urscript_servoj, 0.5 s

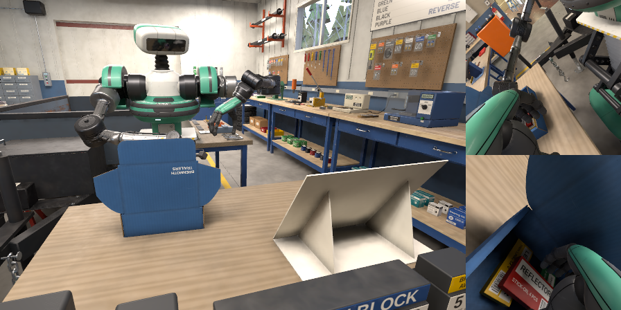R joints 63 11 -81 85 20 -89 66, 518 16 852, -1 -25 -97, 100 0 -1, 65, tips 15 7 124, 21 87 125, 3 87 126, -12 88 121, -27 88 110. L joints 46 91 -36 127 124 -72 -56, 323 235 1053, -1 0 -100, -2 100 0, 62, tips 15 -9 124, 21 -85 125, 4 -85 125, -13 -85 121, -27 -88 109. Torso joints 293. Base. Camera 1296 75 1252, -94 19 -29, 20 98 0
servoj([1.0965, 0.1997, -1.4114, 1.4750, 0.3544, -1.5525, 1.1572]) # right
rq_move(82) # right
set_thumb([0.015, 0.007, 0.124]) # right
set_index([0.021, 0.087, 0.125]) # right
set_middle([0.003, 0.087, 0.126]) # right
set_ring([-0.012, 0.088, 0.121]) # right
set_little([-0.027, 0.088, 0.110]) # right
servoj([0.8009, 1.5866, -0.6211, 2.2246, 2.1711, -1.2589, -0.9723]) # left
rq_move(91) # left
set_thumb([0.015, -0.009, 0.124]) # left
set_index([0.021, -0.085, 0.125]) # left
set_middle([0.004, -0.085, 0.125]) # left
set_ring([-0.013, -0.085, 0.121]) # left
set_little([-0.027, -0.088, 0.109]) # left
set_torso([0.293])
set_base([0.000, 0.000, 0.0000])

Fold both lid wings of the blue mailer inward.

servoj([1.1822, 0.2147, -1.3394, 1.5754, 0.4352, -1.6832, 1.1097]) # right
rq_move(81) # right
set_middle([0.004, 0.087, 0.126]) # right
set_ring([-0.013, 0.088, 0.122]) # right
set_little([-0.027, 0.090, 0.109]) # right
set_middle([0.004, -0.086, 0.125]) # left
